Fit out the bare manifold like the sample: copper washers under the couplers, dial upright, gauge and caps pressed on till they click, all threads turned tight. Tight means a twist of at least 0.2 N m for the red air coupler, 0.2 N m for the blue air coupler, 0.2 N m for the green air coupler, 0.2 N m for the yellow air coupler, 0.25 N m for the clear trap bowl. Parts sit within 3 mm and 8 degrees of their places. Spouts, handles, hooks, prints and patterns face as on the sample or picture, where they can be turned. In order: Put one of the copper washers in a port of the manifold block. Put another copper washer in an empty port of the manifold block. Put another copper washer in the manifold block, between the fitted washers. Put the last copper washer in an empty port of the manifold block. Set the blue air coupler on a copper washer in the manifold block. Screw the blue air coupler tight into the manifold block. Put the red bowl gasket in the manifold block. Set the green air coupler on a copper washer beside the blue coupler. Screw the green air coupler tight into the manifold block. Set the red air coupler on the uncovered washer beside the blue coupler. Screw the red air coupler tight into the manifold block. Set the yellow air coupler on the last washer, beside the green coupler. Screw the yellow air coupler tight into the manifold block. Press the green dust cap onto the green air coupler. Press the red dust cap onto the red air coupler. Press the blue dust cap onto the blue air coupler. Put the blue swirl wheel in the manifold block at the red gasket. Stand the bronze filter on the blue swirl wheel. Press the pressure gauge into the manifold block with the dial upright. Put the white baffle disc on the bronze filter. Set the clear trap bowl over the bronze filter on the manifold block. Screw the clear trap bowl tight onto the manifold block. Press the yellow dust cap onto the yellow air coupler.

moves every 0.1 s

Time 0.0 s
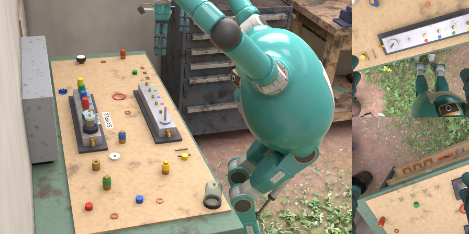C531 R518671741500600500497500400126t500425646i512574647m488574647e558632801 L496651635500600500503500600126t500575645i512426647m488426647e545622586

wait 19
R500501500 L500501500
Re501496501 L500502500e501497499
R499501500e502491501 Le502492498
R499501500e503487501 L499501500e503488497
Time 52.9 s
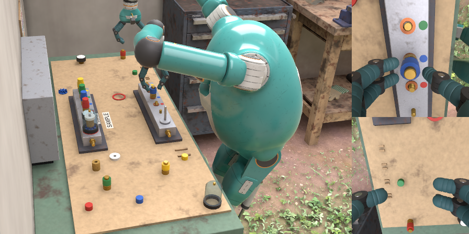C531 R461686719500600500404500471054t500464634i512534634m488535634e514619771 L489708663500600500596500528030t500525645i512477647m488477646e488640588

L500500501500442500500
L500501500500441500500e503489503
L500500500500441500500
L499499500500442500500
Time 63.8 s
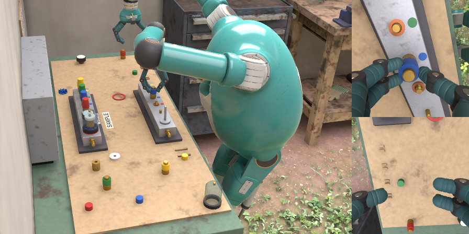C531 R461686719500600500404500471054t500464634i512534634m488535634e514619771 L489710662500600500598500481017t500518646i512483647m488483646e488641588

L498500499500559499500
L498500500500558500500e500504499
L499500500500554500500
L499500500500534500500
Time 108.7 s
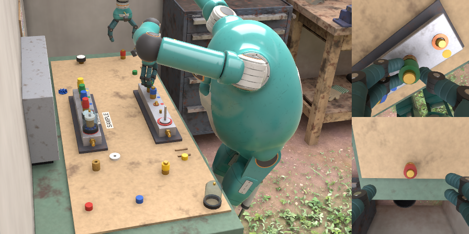C531 R447706780500600500407500465090t500446646i512553647m488553647e520633782 L485712676500600500548500587016t500518644i512484645m488485646e488642602

L499499499500559500500
L499499499500560500500
L499499500500560500500
L499499500500559500500
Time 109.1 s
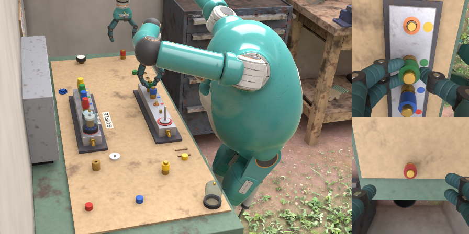C531 R447706780500600500407500465090t500446646i512553647m488553647e520633782 L485712676500600500598500518016t500518644i512484645m488485646e487645601

L499499500500559499500
L499499500500560499500
L499499500500556500500e500502499
L499499500500536500500
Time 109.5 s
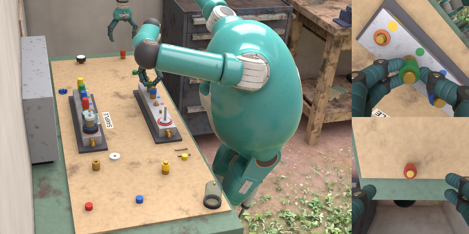C531 R447706780500600500407500465090t500446646i512553647m488553647e520633782 L485712675500600500581500441015t500518644i512484646m488486646e487647601

hold
hold
hold
L500499501500510500500
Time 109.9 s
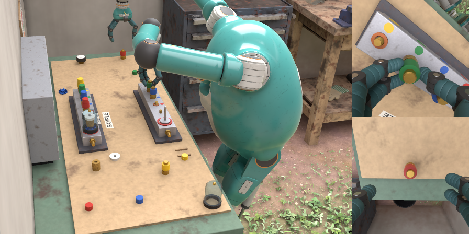C531 R447706780500600500407500465090t500446646i512553647m488553647e520633782 L485712675500600500577500436015t500518644i512484646m488486646e487647601

L500499501500517500500
L500499501500513500500t500462476i500531483m500529484
hold
L500499501500503500500
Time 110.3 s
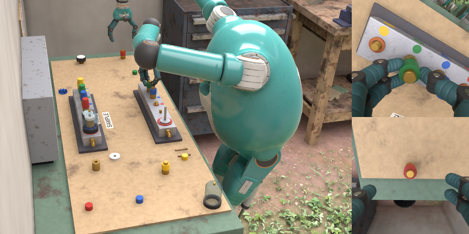C531 R447706780500600500407500465090t500446646i512553647m488553647e520633782 L485712675500600500568500427015t500518644i512484646m488487646e487648601

hold
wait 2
Rt500496501i500503501m500503501
Rt500490501i500510501m500510501
Rt500485501i500517500m500516500
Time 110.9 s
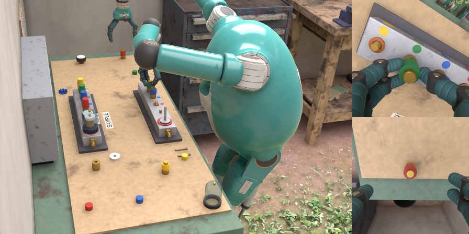C531 R447706780500600500407500465103t500439647i512560648m488560648e520633782 L485712675500600500568500426015t500518644i512484646m488487646e487648601

Rt500487500i500517499m500516499
Rt500488499m500511499
Rt500493499
hold
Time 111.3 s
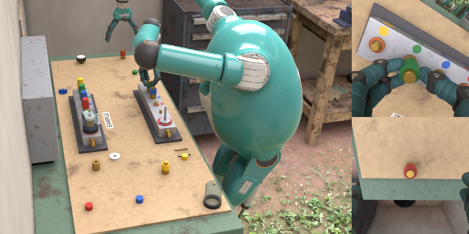C531 R447706780500600500407500465126t500425646i512574646m488574647e520633782 L485712675500600500568500426015t500518644i512484646m488487646e487648601

hold
R500501500t500504500i500495500m500495500 Lt500470483i500525488m500522489
R500502500t500512500i500488500m500488500 Lt500489496i500509497m500508497
R500503500i500488500 Lt500501500i500499500m500499500
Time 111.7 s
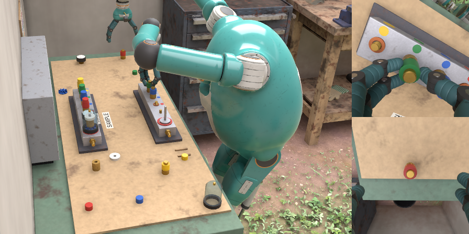C531 R447707780500600500406500465115t500433646i512565647m488566647e520633782 L485712675499600500567500426017t500519644i512483646m488486646e487648601

R500503500t500510499i500489499m500490499 L500497501
R500504500t500507500i500489500m500490500 L501487501t500501500i500499500m500498500
R500504500t500506500i500488500m500489500 L501474499t500501500i500498500m500498500
R500504500t500506500i500487500m500488500 L503461490500499500500t500504500i500495500m500492500
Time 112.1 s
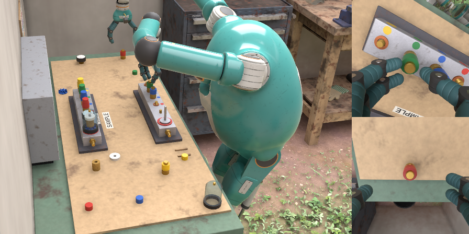C531 R447709780500600500407500465093t500442646i512551647m488553647e520633782 L485704675499600500567500425022t500521645i512481646m488484646e487645601

R500505500t500506500i500488500m500489500 L505455478500495499500i500494500
R500506500t500507500i500488500m500489500 L509464461500489500500m500493500
R500506500t500508500i500488500m500488500 L512480446500484500500t500502500
R500506500t500509500i500488500m500488500 L514495438500482500500e515493440
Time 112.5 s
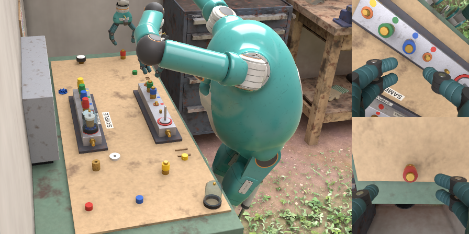C531 R447711780500600500407500465070t500451646i512537647m488539647e519634781 L488691656499600501579501439032t500525645i512476646m488476646e490637584

R500505499t500509500i500488500m500488500 L514505438500482499500e519498439
R500505500t500509500i500490500m500488500e498499499 L514511438500481499500t500501501e524503440
R500505500t500509500i500495500m500495500 L514513439499481499500i500499501e529506442
R500503500t500511500i500496500m500494500 L513513439499482500500e536504443
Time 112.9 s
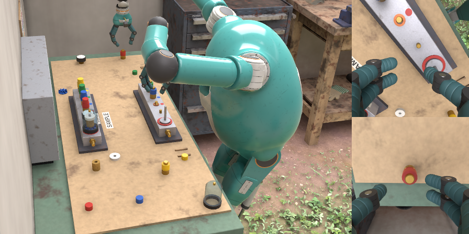C531 R446713780500600500407500465050t500460646i512527647m488529647e519634781 L492695632499600501592501460034t500526646i512475646m488475646e499637557

R501504500t500512500i500498500 L513515439500482499500
R500503500t500501500m500498500 L514514439500482499500
R499502500t500504499i500496499m500495499 L514513439499481500500
R500502500i500499500m500499500 L513513439499481500500
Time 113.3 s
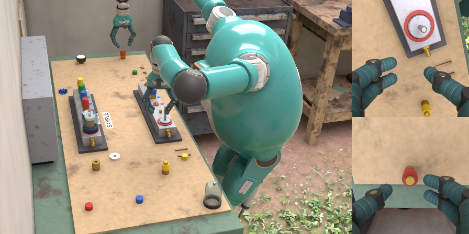C531 R447715780500600500407500464038t500469646i512524646m488524647e518634781 L497702602500600501600501490034t500526646i512474647m488475646e519640533

R500502500t500508498i500497499m500496499 L513513439500482499500e565499466
Rt500503500i500502500m500501500 L514514440500482500500e567495474
Rt500502500i500499500m500499500 L514515441499482500500e565493482
Ri500502501m500502501 L513516441499482500500
